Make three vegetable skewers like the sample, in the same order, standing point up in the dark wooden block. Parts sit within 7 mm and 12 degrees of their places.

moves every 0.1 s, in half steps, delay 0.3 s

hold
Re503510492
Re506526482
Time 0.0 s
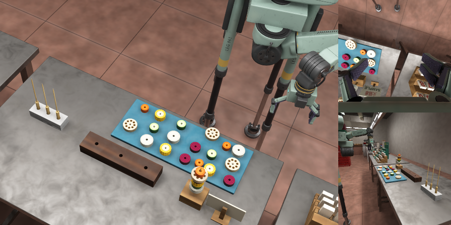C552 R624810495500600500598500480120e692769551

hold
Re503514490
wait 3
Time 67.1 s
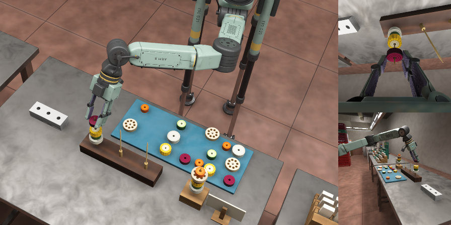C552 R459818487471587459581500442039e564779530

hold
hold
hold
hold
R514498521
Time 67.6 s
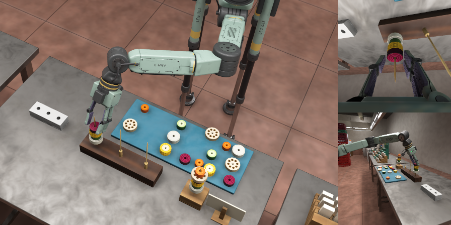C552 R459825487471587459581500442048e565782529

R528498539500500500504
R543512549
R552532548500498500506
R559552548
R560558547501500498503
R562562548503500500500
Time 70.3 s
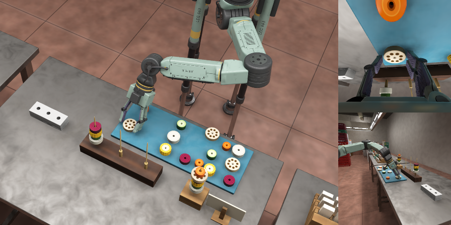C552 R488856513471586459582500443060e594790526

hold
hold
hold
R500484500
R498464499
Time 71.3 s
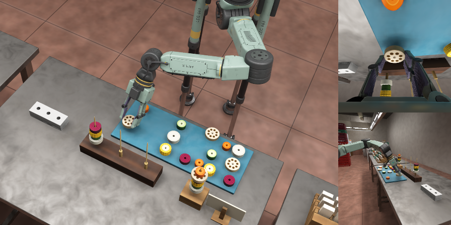C552 R486846511471586459582500443048e594786527

R455408470
R453408469
R455410467
R454414464e442494506
R452418458e435508503
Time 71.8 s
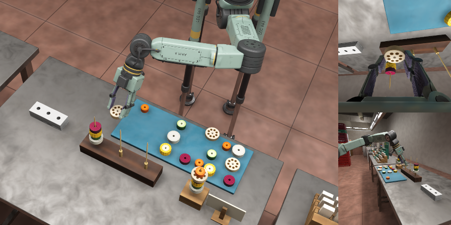C552 R474821503471587459582500442048e582775530

R452432450e431504507
R453442443
R466466453
R477484464
R489498481
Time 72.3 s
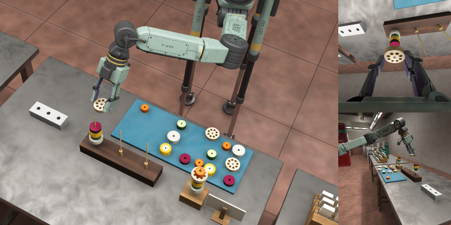C552 R464803493471587460581500442048e569774531

R496500492
hold
hold
R501510498
R500522500
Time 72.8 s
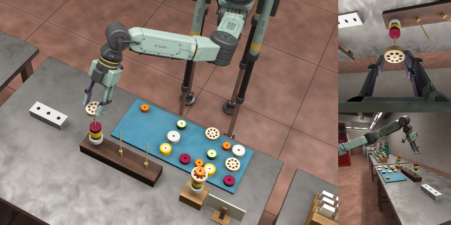C552 R459799487471587459582500442048e561774533

R500534500500502500500
R500540500
R500538500
R502534501
R500536500
R499544502
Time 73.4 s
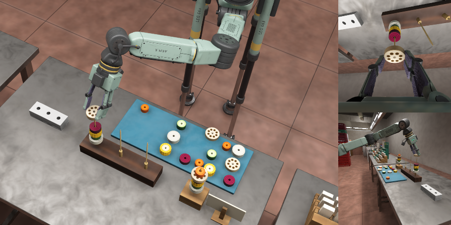C552 R459806487471586459581500441048e562776532

R497548500
R499546502
R500534500
R500520500500500500514
R500508500
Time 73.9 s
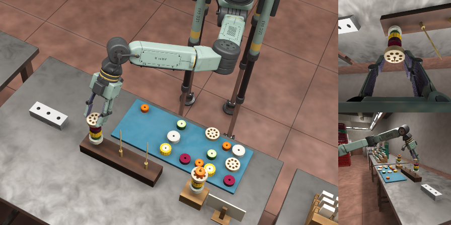C552 R459816487471586459581500441048e564781530

R500504500
hold
hold
hold
R514498518
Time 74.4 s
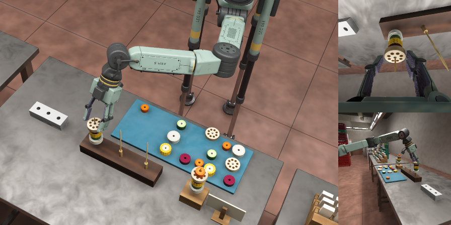C552 R459821487471586459581500441062e565783529

R529498540500500500495
R549510561
R559528568500500500492e569506490
R569546574
R571552575501500498496
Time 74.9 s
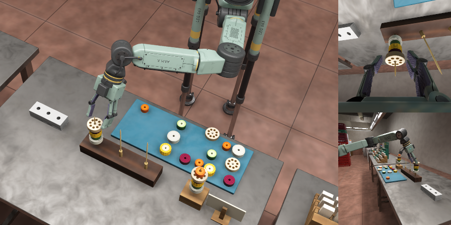C552 R463821493470586459581500442060e568782529

R574556578
R572558576503500500495
R572558574
R574558575501502498494e560524501
R570554572e553520503
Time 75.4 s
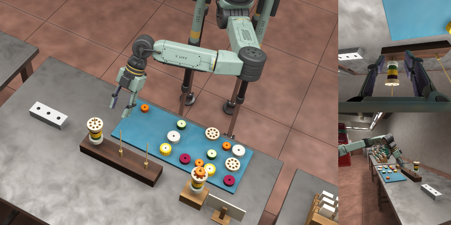C552 R480833511470586458581500441048e586784527

R566552569501500498497e545518504
R551542555
R533526536
R515514517
hold
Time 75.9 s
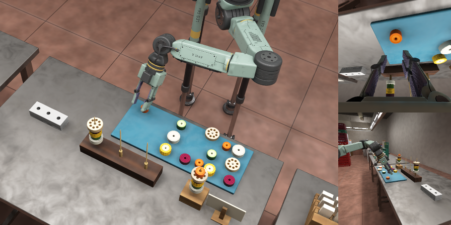C552 R499847531470586459581500441039e603789528

R500502500
hold
hold
R500512500
R500526500
R502534501
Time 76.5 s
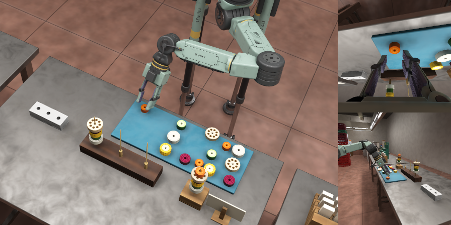C552 R501849533470586459581500441039e604790528

R500530500
R500518500
R500506500
hold
R502500501500500500487
